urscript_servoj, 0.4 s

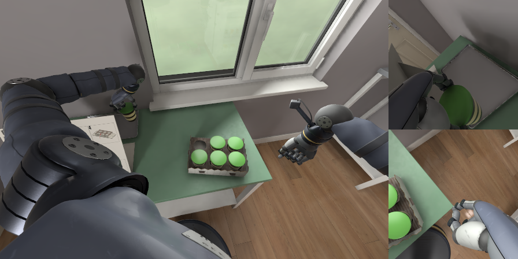R joints 78 27 -86 89 82 -88 92, 501 -61 937, -55 32 -77, 66 -39 -64, 0, tips 33 78 95, 29 109 121, 5 40 64, -10 37 59, -22 38 54. L joints 32 83 -47 90 57 -102 135, 357 634 920, 0 0 -100, 62 -78 0, 65, tips 15 -8 124, 24 -90 125, 6 -88 125, -10 -42 56, -22 -42 51. Torso joints 733. Head 36 52. Camera 112 45 1438, 50 36 -79, 58 -81 0
servoj([1.3572, 0.4756, -1.5091, 1.5468, 1.4334, -1.5312, 1.5995]) # right
rq_move(255) # right
set_thumb([0.033, 0.078, 0.095]) # right
set_index([0.029, 0.109, 0.121]) # right
set_middle([0.005, 0.040, 0.064]) # right
set_ring([-0.010, 0.037, 0.059]) # right
set_little([-0.022, 0.038, 0.054]) # right
servoj([0.5555, 1.4498, -0.8149, 1.5776, 1.0012, -1.7769, 2.3497]) # left
rq_move(81) # left
set_thumb([0.015, -0.008, 0.124]) # left
set_index([0.024, -0.090, 0.125]) # left
set_middle([0.006, -0.088, 0.125]) # left
set_ring([-0.010, -0.042, 0.056]) # left
set_little([-0.022, -0.042, 0.051]) # left
set_torso([0.733])
set_head([0.6210, 0.9022])

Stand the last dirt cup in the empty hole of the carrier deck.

servoj([1.3600, 0.4772, -1.5073, 1.5517, 1.4356, -1.5343, 1.6026]) # right
set_index([0.029, 0.109, 0.122]) # right
set_little([-0.022, 0.037, 0.055]) # right
servoj([0.6997, 1.3550, -0.9134, 1.8322, 0.8335, -1.8035, 2.1758]) # left
rq_move(120) # left
set_thumb([0.016, -0.022, 0.124]) # left
set_index([0.023, -0.083, 0.126]) # left
set_middle([0.006, -0.079, 0.124]) # left
set_ring([-0.011, -0.042, 0.057]) # left
set_little([-0.021, -0.041, 0.051]) # left
set_torso([0.732])
set_head([0.6192, 0.9021])
